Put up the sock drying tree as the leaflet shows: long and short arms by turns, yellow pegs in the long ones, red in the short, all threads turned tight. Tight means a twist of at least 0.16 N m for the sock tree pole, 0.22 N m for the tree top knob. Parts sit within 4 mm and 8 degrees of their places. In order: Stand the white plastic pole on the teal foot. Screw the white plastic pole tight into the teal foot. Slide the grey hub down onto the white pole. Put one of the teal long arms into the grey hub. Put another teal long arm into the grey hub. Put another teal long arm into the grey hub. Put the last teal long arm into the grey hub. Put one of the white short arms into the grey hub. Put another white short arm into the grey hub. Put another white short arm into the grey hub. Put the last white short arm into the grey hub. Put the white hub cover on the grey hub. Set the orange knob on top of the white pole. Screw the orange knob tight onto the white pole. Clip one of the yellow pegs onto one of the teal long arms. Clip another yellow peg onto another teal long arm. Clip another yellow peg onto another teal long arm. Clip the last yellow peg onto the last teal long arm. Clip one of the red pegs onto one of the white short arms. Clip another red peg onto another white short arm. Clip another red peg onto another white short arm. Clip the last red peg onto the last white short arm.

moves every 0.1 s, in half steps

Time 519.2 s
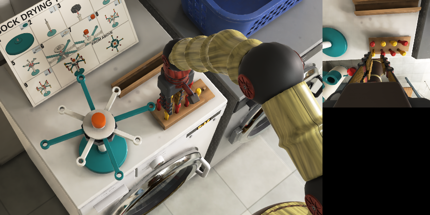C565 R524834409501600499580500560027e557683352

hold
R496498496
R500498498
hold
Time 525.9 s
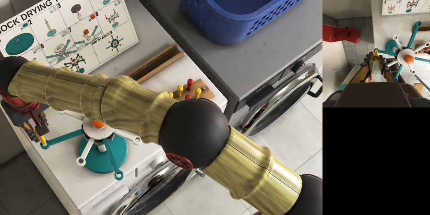C565 R437787369500600500580500559016e524676323

hold
hold
hold
R506498502
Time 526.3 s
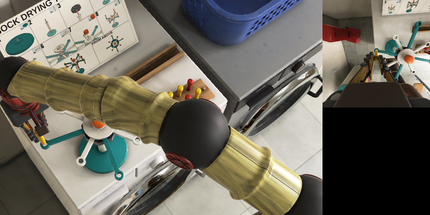C565 R437787369500600500580500559016e524676323

R508496505
hold
hold
hold
hold
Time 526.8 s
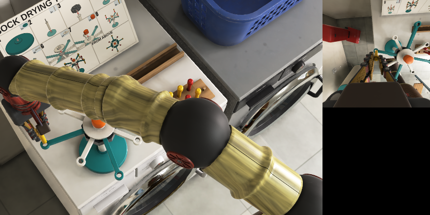C565 R438787369500600500580500559016e524676323

R502500498
R502504496
R504508496
R504506498502500500500
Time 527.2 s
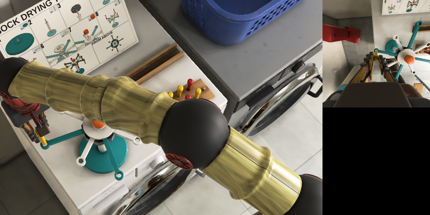C565 R437788369500600500580500559016e524677323

R504506500
R504504500500500500500
R504506500
R504504500
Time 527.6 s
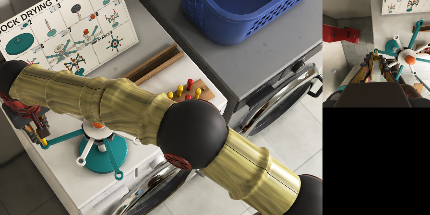C565 R437790369500600500580500559016e523677323

R504502500
hold
hold
hold
R504520500
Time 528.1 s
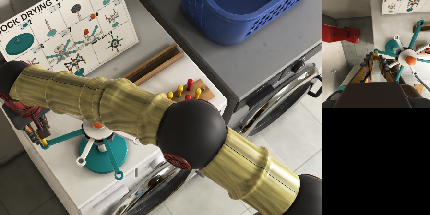C565 R438791369500600500580500559016e523678323

R504546500
R504568500
R502566500
R504552500
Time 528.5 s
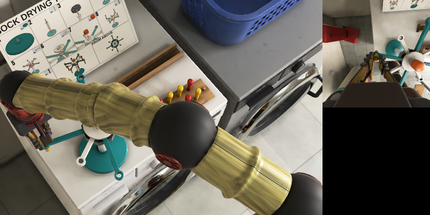C565 R437804369501600500581500559016e520684325

R504528500502500502512
R506508498
R506500498500500500500
hold
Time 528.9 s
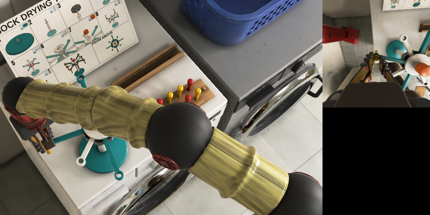C565 R438808369500600501581500559018e519685326

R502498500
hold
hold
hold
hold
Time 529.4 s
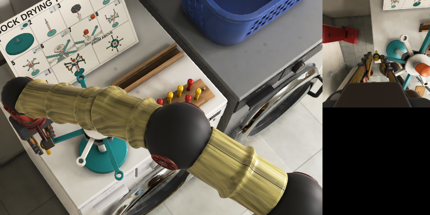C565 R437808369500600500581500559029e519685326

R504476500
R508456503
R523442514
R546446525
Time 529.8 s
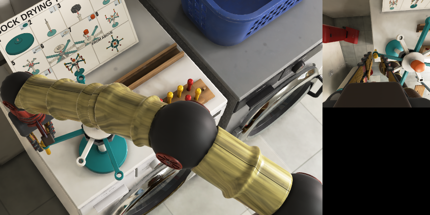C565 R439801369500600501581500559029e521681325

R573450545
R594460557
R608470564
R612476566
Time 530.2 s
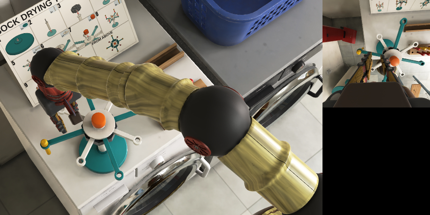C565 R457793380499600500580500559029e533672328

R611484568
R614494566
R614506566
R613514568
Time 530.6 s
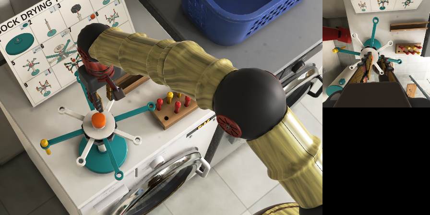C565 R480792395499600500580500559029e545667333

R612526566
R610532566
R606542562
R602552559
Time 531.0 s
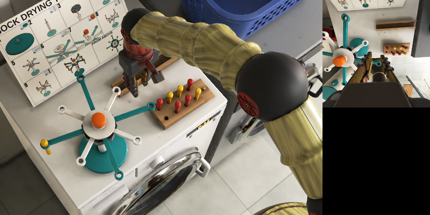C565 R502799409499600500581500559029e554668341

R596568553
R587578550
R571594541
R554604530
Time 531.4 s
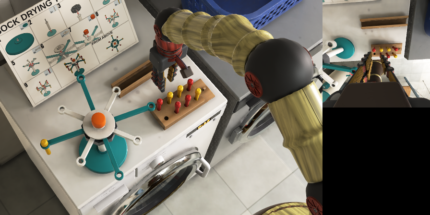C565 R520816420500600500581500559029e559676352

R533594516
R516574505
R504548498502500500500
R500528496
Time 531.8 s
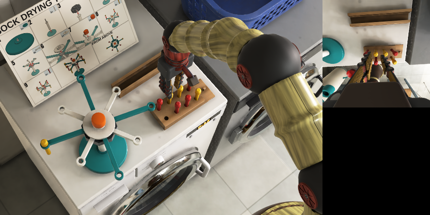C565 R525833423500600500581500559029e558686359

hold
R500502496
hold
hold
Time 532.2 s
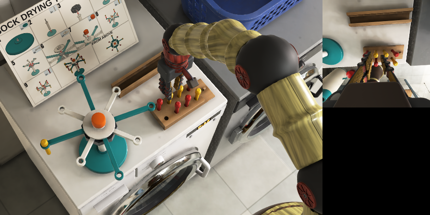C565 R525834423500600500581500559029e557687359

hold
hold
R498494494
R496494494
R498496494
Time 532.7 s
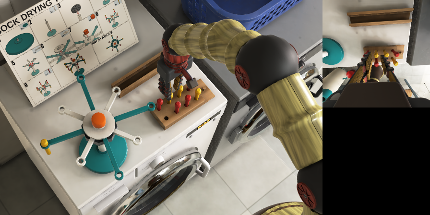C565 R524834422500600500581500559029e557687359

hold
hold
R500516498
R500532498
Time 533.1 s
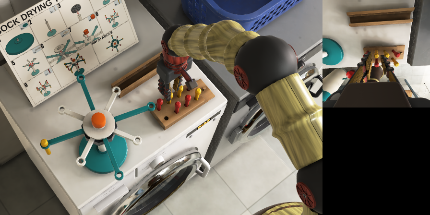C565 R524835422500600500581500559029e557688360

R500536496
R500524498
R500510496
R502500496
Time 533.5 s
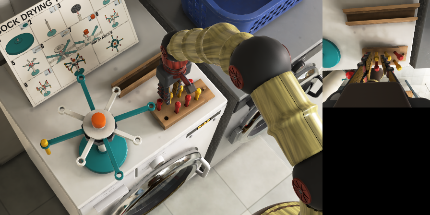C565 R524842422500600500581500559028e556692362

hold
R500496496500500500485
hold
hold
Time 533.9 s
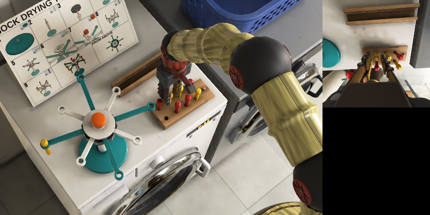C565 R524842422500600500581500559029e556692362

hold
hold
hold
hold
hold
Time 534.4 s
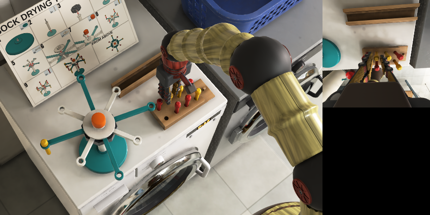C565 R524842422500600500581500559021e556692362

hold
hold
hold
R502496498500500500495
hold
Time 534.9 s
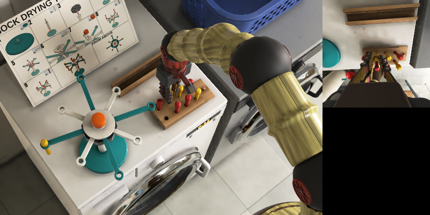C565 R524842422500600500581500559017e556692362

hold
hold
hold
hold
hold
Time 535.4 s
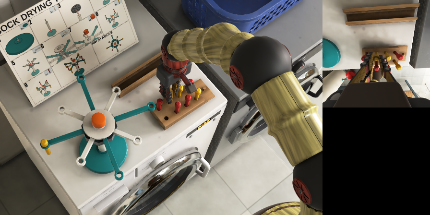C565 R524842422500600500581500559017e556692362

R500474496
R500448496
R498416498
R501400492
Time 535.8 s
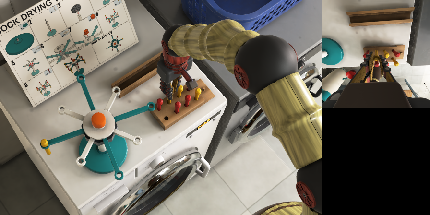C565 R524833422500600500581500559017e558686358

R497392486
R496394474
R493400457
R490406437
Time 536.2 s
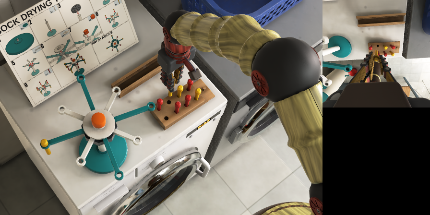C565 R523811417500600501581500559017e561672348

R486420411
R484432391
R481452374
R475464370
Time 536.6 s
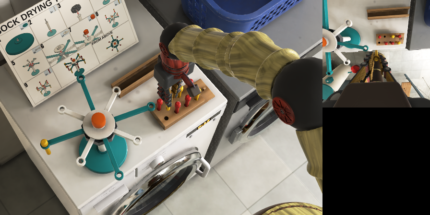C565 R520798396500600501581499559017e565659330

R467472371
R455470376
R442470384
R430468391
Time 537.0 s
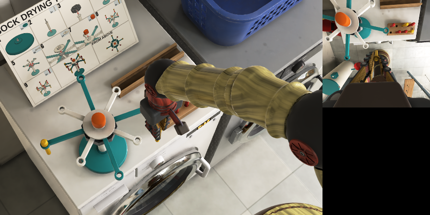C565 R513793373500600501581499559017e566652315

R417468402
R410470413
R419478432498500502500
R435488449
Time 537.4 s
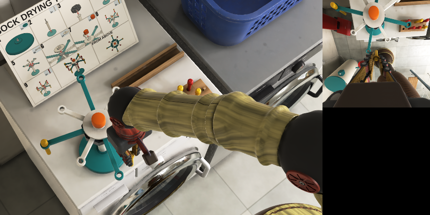C565 R493787352501600501581499559017e561651307

R460498467
R481502483
R496504494
hold
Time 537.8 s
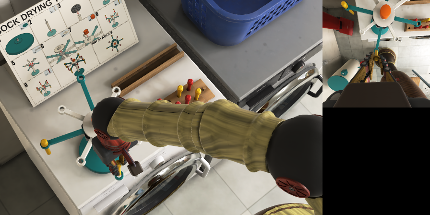C565 R487787348500600500581500559017e558652307

hold
hold
hold
R502496500
